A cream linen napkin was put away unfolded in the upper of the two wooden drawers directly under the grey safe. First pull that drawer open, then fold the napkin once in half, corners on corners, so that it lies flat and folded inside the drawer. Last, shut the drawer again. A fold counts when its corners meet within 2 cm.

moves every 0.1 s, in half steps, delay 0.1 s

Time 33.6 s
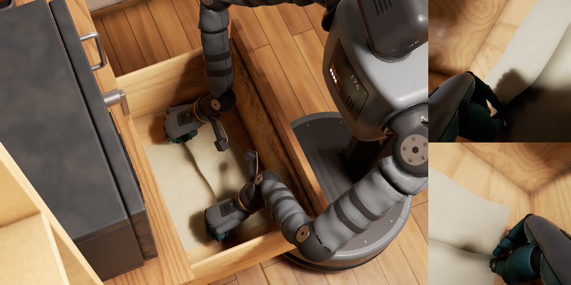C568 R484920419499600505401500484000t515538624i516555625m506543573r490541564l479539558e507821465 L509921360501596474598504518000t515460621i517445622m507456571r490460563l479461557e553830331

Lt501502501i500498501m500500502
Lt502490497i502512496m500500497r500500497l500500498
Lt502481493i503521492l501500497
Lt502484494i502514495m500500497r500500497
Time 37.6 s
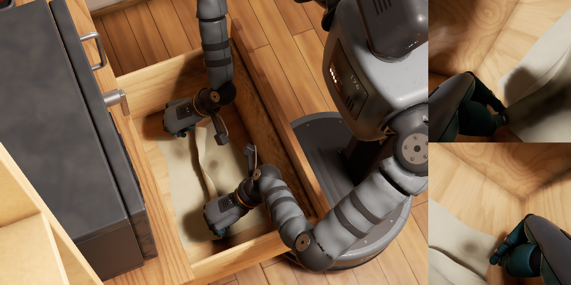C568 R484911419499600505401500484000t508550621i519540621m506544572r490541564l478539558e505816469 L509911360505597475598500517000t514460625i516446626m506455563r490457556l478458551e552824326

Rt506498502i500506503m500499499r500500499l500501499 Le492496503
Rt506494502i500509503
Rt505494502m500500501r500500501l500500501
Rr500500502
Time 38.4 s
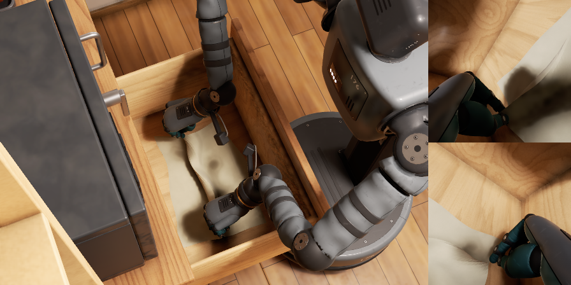C568 R484911419499600505401500484000t509550621i520543622m506544571r490541562l479540556e505816469 L509911360505597474598500518000t514459625i516446626m506455563r490457556l478458551e551824326

hold
Rt503498501i501504502m500500499l501500499
hold
hold
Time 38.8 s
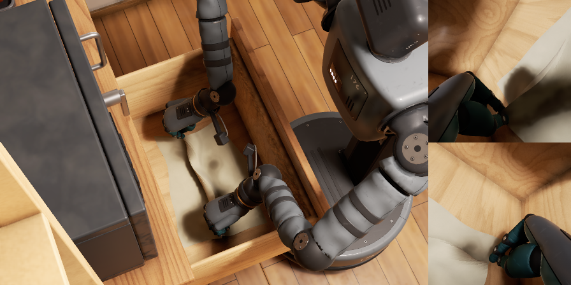C568 R484911419499600505401500484000t509550621i521544623m506544569r490541561l479540555e505816469 L509911360505597474598500518000t514459625i516446626m506455563r490457556l478458551e551824326

Rt502494502i500507502m500499501r500499501l500500501
Rm500499503r500499503l500499503
Rt502494502i500506502m500499504r500499503l500499503 Li510546469
Rm500500503r500500503l500499503
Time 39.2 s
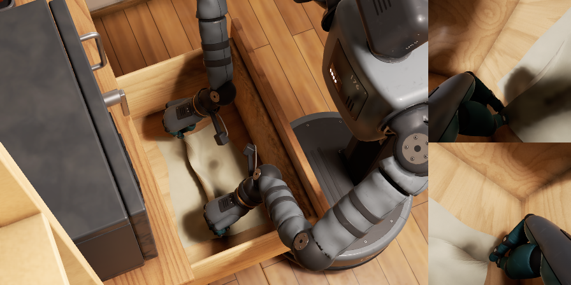C568 R484911419499600505401500484000t508547622i520545624m506543571r490540563l479539557e505816469 L509911360505597474598500518000t514459625i516446626m506455563r490457556l478458551e551824326

Rt503497501
Rt502498501m500500501
Ri501503501m500500501
hold
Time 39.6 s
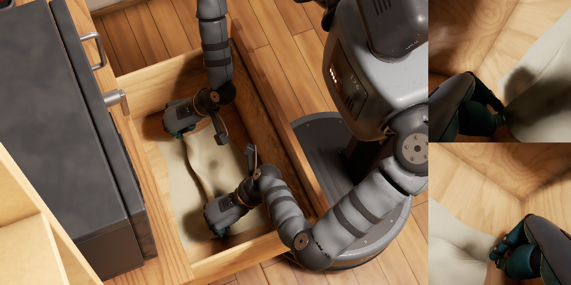C568 R484911419499600505401500484000t509546622i520547625m506543573r490541565l479539559e505816469 L509911360505597474598500518000t514459625i516445626m506455563r490457556l478458551e551824326

hold
Ri500504501
hold
hold
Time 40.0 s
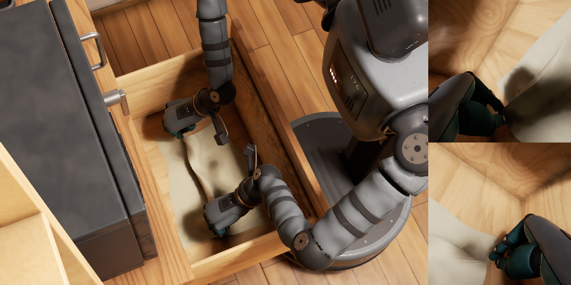C568 R484911419499600505401500484000t509545622i521546624m506543574r490541565l479539559e505816469 L509911360505597474598500518000t514459625i516445626m506455563r490457556l478458551e551824326

hold
hold
hold
hold
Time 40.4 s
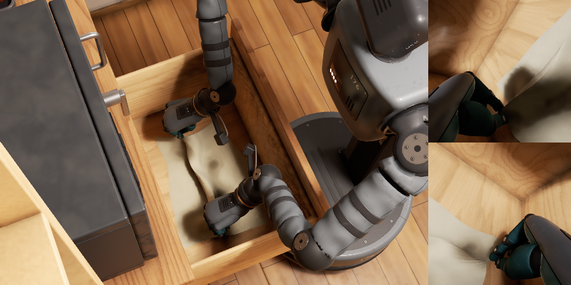C568 R484911419499600505401500484000t509545622i520546624m506543574r490541565l479539559e505816469 L509911360505597474598500518000t514459625i516445626m506455563r490457556l478458551e551824326

hold
hold
hold
hold
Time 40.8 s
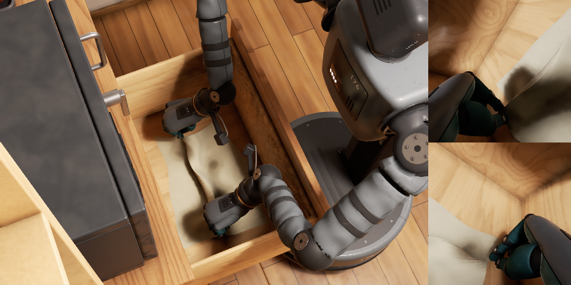C568 R484911419499600505401500484000t509545622i520546624m506543574r490541565l479539559e505816469 L509911360505597474598500518000t514459625i516445627m506455563r490457556l478458551e551824326

hold
hold
Ri501505502
hold
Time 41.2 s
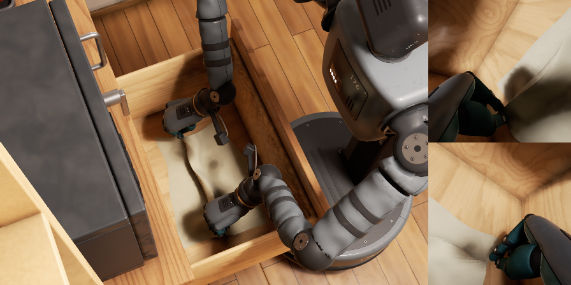C568 R484911419499600505401500484000t509545622i520546624m506543574r490541565l479539559e505816469 L509911360505597474598500518000t514459625i516445627m506455563r490457556l478458551e551824326

hold
Rt502500500i500501500
Rt503516493i501482492m500500498r500500499l500500499
Rt505532482i506467481m500500497r500500497l501500497
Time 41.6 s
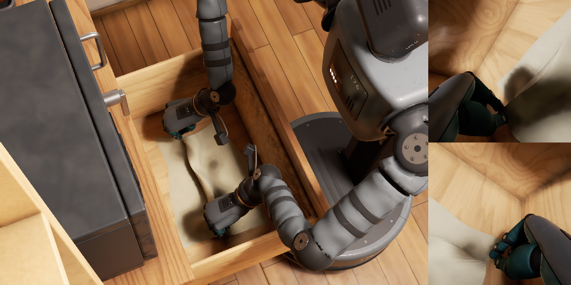C568 R484911419499600505401500484000t510545622i521549625m506543574r490541565l479539559e505816469 L509911360505597474598500518000t514459625i516445627m506455563r490457556l478458551e551824326

Rt507535479i511465477m500500497
Rt504499501i504505502m500500497r500500497l501501497
Rm500500497r500500497l501501497
Rt503491504i502518509m500500497
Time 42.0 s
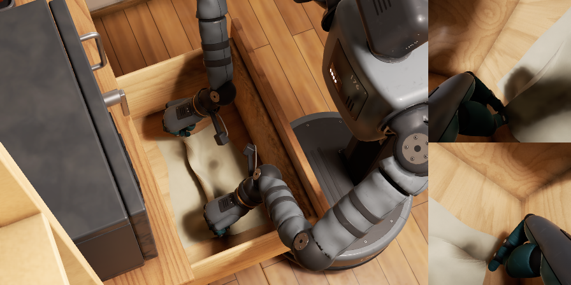C568 R484911419499600505401500484000t507555618i519532617m506546571r491541562l479539556e505816469 L509911360505597474598500518000t514458624i516445627m506455563r490457556l478458551e551824326

Rt503496502i503509505m500500497r499500497l500500498
Rt501495502i500506503m500500497l500500498
Rt502511495i500487494m500499498r499501499l499501499
Rt503516492i503483491l500501500
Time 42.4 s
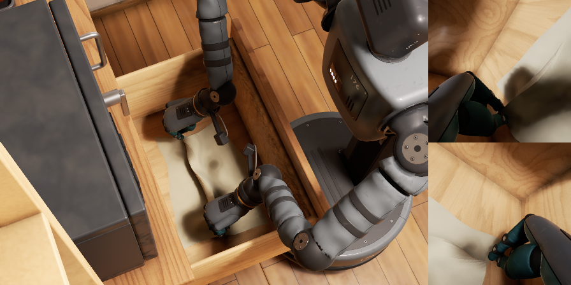C568 R484911419499600505401500484000t509549621i522546624m506546567r490540558l479540553e505816469 L509911360505597474598500518000t514458624i516445627m506455563r490457556l478458551e551824326

Rt502504498i504495498m500500497r500501498l500501498
Rt503499501i504504502
Rt503495503i504508504r500501497
Rt502492504i501510504m500499498r500502499l500501500
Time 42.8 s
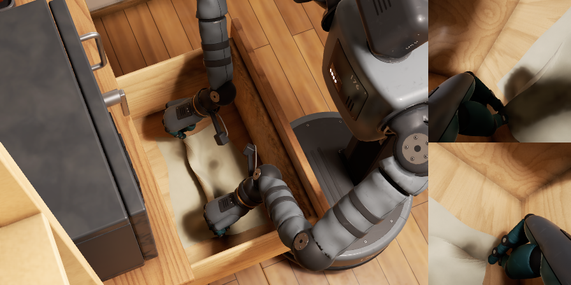C568 R484911419499600505401500484000t509552619i522541622m506546564r490541557l478541551e505816469 L509911360505597474598500518000t514458624i516445627m506455563r490457556l478458551e551824326

Rt501493503i500508503m500499503r500500503l501499503
Rt501496501i499504501m500498506r500499506l501499505
Rt502511496i501490496m500499506
Rt506537477i507464475m500500501r500500501l500500501
